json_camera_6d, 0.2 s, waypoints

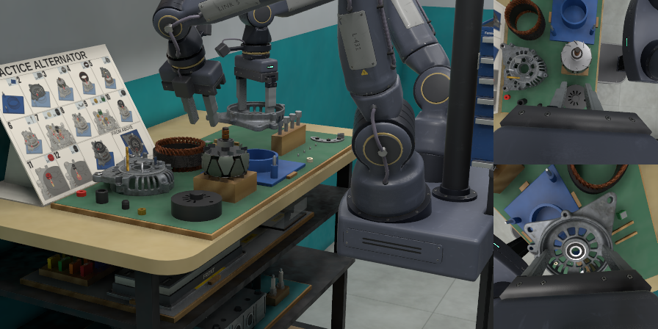R 21 -128 1907, 0 96 28, -57 -24 79, 101. L -83 -90 1574, 19 77 61, 89 13 -44, 34. Base. Camera 547, 1 -96 -28
{"right": {"position": [0.021, -0.128, 1.907], "rotation": [-0.824, 0.159, -0.543, -0.566, -0.236, 0.790], "gripper": 0.101}, "left": {"position": [-0.083, -0.090, 1.574], "rotation": [0.419, -0.627, 0.656, 0.888, 0.133, -0.439], "gripper": 0.034}, "base": [0.000, 0.000, 0.000]}

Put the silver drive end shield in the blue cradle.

{"right": {"position": [0.021, -0.107, 1.860], "rotation": [-0.669, 0.205, -0.714, -0.743, -0.187, 0.643], "gripper": 0.110}, "left": {"position": [-0.083, -0.090, 1.575], "rotation": [0.419, -0.627, 0.657, 0.888, 0.134, -0.439], "gripper": 0.034}, "base": [0.000, 0.000, -0.001]}
